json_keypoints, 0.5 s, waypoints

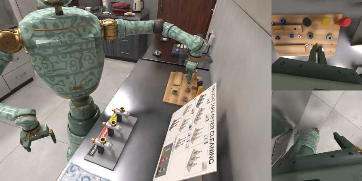R 327 -249 822, 0 0 -100, 0 -100 0, 110. L 372 627 1035, 0 1 -100, 54 -84 -1, 7. Base. Camera 959 -31 1561, -71 35 -61, 43 90 2
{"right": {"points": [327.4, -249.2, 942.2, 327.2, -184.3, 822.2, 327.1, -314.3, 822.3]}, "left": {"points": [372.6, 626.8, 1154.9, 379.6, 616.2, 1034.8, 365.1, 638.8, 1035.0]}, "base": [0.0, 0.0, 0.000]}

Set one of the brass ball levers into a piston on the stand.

{"right": {"points": [327.3, -249.3, 942.3, 327.2, -184.4, 822.3, 327.1, -314.4, 822.3]}, "left": {"points": [431.2, 443.3, 1174.3, 432.1, 432.4, 1054.4, 429.2, 452.2, 1054.2]}, "base": [0.0, 0.2, 0.000]}
